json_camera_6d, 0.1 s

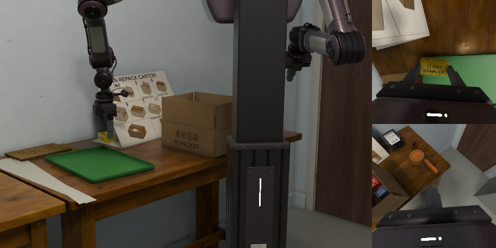R 399 -178 1951, -4 64 77, 99 -9 12, 0. L -306 34 1945, 0 97 25, 53 21 -82, 69. Base. Camera 520, 0 -98 -21
{"right": {"position": [0.399, -0.178, 1.951], "rotation": [-0.144, -0.765, 0.628, 0.989, -0.089, 0.119], "gripper": 0.000}, "left": {"position": [-0.306, 0.034, 1.945], "rotation": [0.850, -0.129, 0.510, 0.526, 0.213, -0.823], "gripper": 0.069}, "base": [0.000, 0.000, 0.000]}

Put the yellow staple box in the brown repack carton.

{"right": {"position": [0.399, -0.178, 1.951], "rotation": [-0.144, -0.765, 0.628, 0.989, -0.089, 0.119], "gripper": 0.000}, "left": {"position": [-0.267, -0.014, 1.949], "rotation": [0.880, -0.150, 0.450, 0.475, 0.290, -0.831], "gripper": 0.059}, "base": [0.000, 0.000, 0.000]}
